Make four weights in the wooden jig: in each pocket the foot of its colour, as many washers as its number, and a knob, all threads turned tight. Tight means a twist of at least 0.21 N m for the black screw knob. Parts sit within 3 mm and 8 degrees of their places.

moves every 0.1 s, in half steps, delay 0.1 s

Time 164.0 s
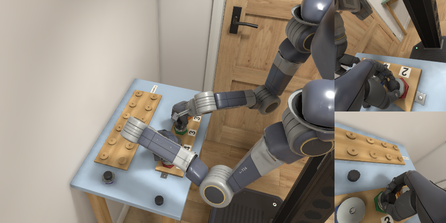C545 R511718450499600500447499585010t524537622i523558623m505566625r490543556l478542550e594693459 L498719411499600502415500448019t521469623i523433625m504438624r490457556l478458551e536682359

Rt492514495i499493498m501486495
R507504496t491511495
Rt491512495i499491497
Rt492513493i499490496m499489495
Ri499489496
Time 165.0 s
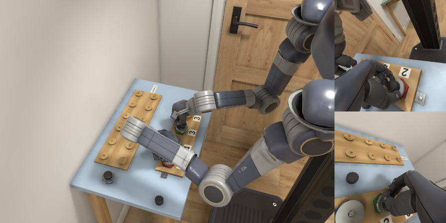C545 R511717451498600500448499586000t527546618i522558623m506562624r490541560l478541555e593693459 L499719411500600501414500449022t522472624i523431625m503438624r490457556l478458551e535681359

Rt488474503i501514502r500499505l500500502 Lt498506500i500494500m501492501r500501502l500501501
Rt492490501i501504500m500502501r500500502l500500502 Lt496506500i500497500m501492501r500501504l500501504
Rt497500500i500499499m500499500r500500501 Lt495505500i501500500m502494500r500502507l500501503
R500500500500500498500t500506500 Lt496502500i500502500m502498500l501501505
Rt502506500i500498499l500500501 Li500501500r500501503l500500503
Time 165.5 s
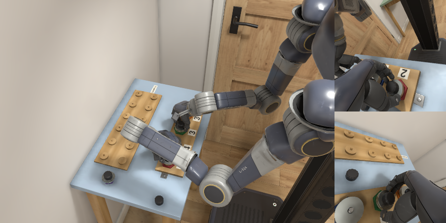C545 R512719451500600500448500586043t514516624i523574626m506574626r490540566l478540558e594693459 L499720411500600500414500449036t517479624i524427625m505428625r490459561l478459554e535681359

R502494500 L502494500r500500502l500500503
R504484499m500498500l500499501 L502482500t499500500r500500502l500500502
R502476500500496500500t500501501i500499500m500499500 L501474498500496502500e491494488
R500474500500490500500 L501472496500488500500r500500502l500500501e493494479
R496472499500484500500l501500500 L500468492500476500500r500500502l500500501e495496472
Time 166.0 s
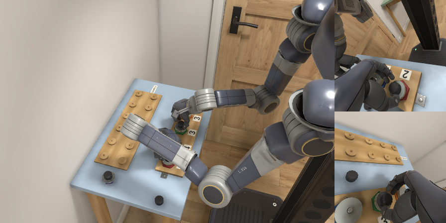C545 R512715451500600500446500584037t515521624i524573626m506572625r490540566l478539559e593693459 L499716410500600500415500447036t515479624i524428625m506428625r490460564l478460558e535681358

R491468496500478502500 L499456486500468500500m500499500e499496463
R488468495500474502500 L497460478500464500500l501501501e504498458
R484476493500472500500 L495478472500462500500e513504458
R482486492500472500500 L497494468500462500500e525512465
R480496492500472500500 L495500468500464500500
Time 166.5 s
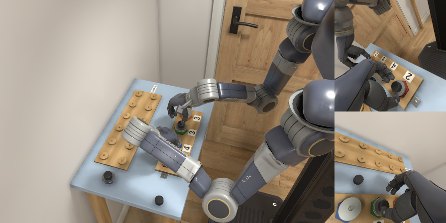C545 R508708449500600500429500570036t515521625i523572626m506572625r490540566l479539559e591693460 L498708405500600500436500423036t515479624i524428625m506427625r490460566l479461559e536681348

R480500492500472500500 L495500468500464500500
R482500492500474500500 L495500468500462500500
R482502492500474500500 L495500468500462500500
R480506494498472500500 L495498468500464500500
R480510494499472502500 L495498468500464500500
